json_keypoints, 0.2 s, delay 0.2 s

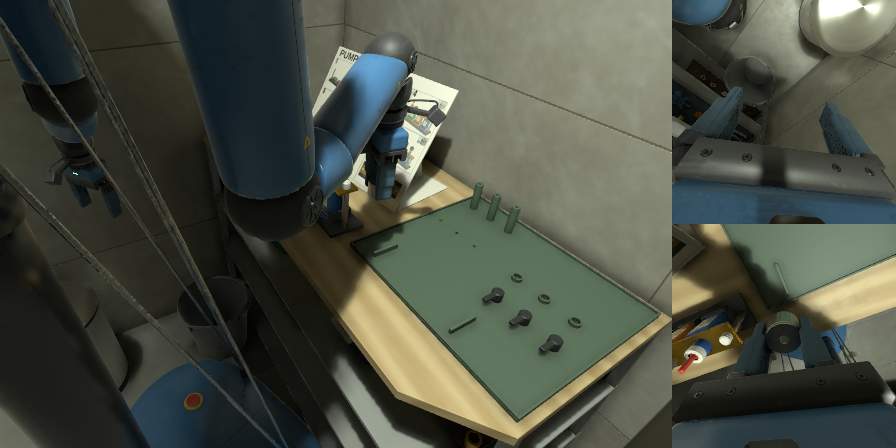R 420 -131 893, 1 -1 -100, -52 -86 0, 38. L 144 510 682, 0 0 -100, -30 95 0, 94. Base. Camera -111 -480 1290, 61 51 -61, 66 -75 2
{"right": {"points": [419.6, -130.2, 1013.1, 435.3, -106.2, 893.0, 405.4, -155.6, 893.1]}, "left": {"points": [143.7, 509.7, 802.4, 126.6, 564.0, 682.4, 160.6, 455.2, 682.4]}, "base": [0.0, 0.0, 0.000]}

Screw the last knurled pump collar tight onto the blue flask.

{"right": {"points": [449.9, -31.3, 1042.9, 450.6, -6.8, 922.9, 450.3, -55.7, 922.9]}, "left": {"points": [143.9, 509.9, 802.5, 126.9, 564.2, 682.5, 160.9, 455.4, 682.5]}}
